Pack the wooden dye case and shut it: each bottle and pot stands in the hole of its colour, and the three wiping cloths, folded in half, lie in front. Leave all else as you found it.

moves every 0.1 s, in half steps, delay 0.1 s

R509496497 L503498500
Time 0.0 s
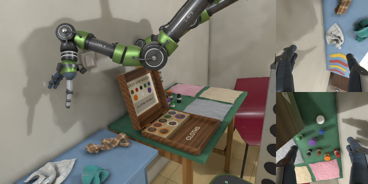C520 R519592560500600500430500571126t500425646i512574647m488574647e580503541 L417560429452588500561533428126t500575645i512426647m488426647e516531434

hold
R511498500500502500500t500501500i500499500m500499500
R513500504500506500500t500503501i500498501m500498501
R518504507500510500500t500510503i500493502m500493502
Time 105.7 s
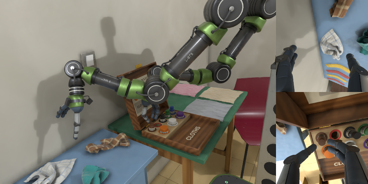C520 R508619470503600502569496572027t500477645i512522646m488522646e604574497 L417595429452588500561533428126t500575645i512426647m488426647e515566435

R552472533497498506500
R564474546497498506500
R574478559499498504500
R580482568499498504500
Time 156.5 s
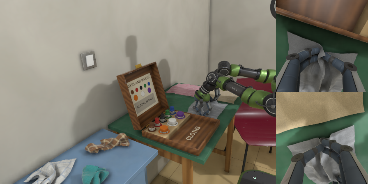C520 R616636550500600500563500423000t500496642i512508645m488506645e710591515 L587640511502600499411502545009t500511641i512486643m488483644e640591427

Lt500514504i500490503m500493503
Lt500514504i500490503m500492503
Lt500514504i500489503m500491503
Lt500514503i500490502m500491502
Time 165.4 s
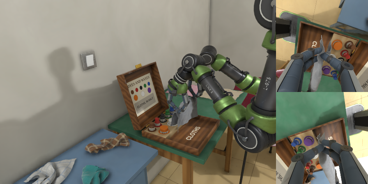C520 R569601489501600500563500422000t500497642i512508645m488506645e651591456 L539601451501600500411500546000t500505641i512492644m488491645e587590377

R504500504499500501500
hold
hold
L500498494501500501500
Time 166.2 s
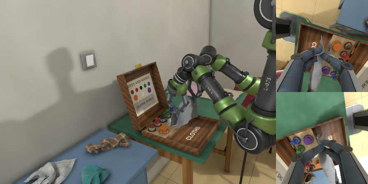C520 R569601489500600500563500422000t500497642i512508645m488506645e651591457 L539601451500600500411500546000t500505641i512492644m488491645e587590377

R501502501 L500502500
R500504500 L499504499
R499510501 L496510499
R497516503 L494516500
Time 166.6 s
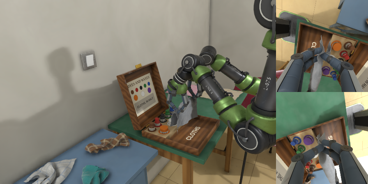C520 R569601490500600500563500422000t500497642i512508645m488506645e651591457 L539601451500600500411500546000t500505641i512492644m488491645e587591377

R496522504 L490522501
R494526506 L489526503
R491526508 L486524503
R490522510 L487522504
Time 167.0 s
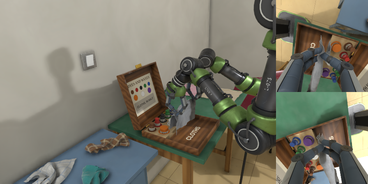C520 R568605491500600500563500422000t500497642i512508645m488506645e652591456 L537605452500600500411500546000t500505641i512492644m488491645e587591376

R489518511 L484518507
R487514513 L483516508
R486512514 L483512511
R484508515 L483508511
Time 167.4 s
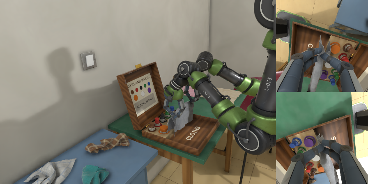C520 R566609493500600499563499422000t500496642i512508645m488506645e651590457 L534609453500600500411500546000t500505641i512492644m488491645e587590377

R484504515 L483504514
R484504515 L481502512
R484502512 L483502514
R486504511 L486504511
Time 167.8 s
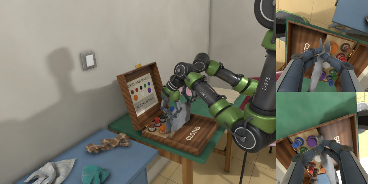C520 R563610495500600499563500422000t500496642i512508645m488506645e648590458 L531610456500600500411500546000t500505641i512492644m488491645e585590380

R491502508 L490502507
R494500506 L493500504
hold
hold
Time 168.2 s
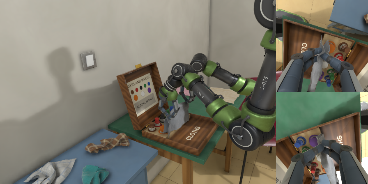C520 R561610497500600500563500422000t500496642i512508645m488506645e647590459 L529610457500600500411500546000t500505641i512492644m488491645e584590381

hold
hold
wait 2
R504502499 L503500497
R506504497 L504504496
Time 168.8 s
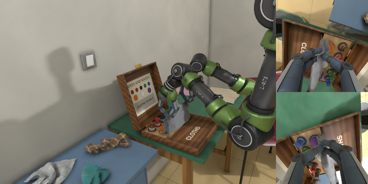C520 R561610497500600500563500422000t500496642i512508645m488506645e647590459 L529610457500600500411500546000t500505641i512492644m488491645e584590381

R509508494 L509508492
R513510490 L511512489
R516514488501500501500 L516514488501500501500
R519518485503500503500 L519518485503500503500
